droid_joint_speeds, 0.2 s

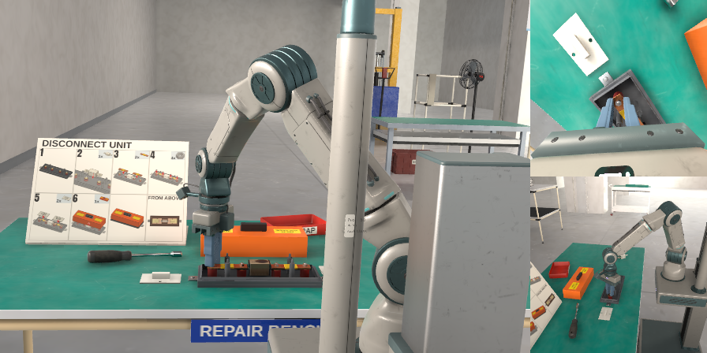R joints -69 34 -39 105 27 51 139, 439 317 898, 0 0 -100, 86 -52 0, 17. Torso joints 468. Base. Camera -860 358 1339, 98 -12 -18, -11 -99 4

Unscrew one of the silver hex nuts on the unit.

[0.00, 0.00, 0.00, 0.00, 0.00, 0.00, 0.00, 1.00, 0.000, 0.000, 0.000, 0.00]
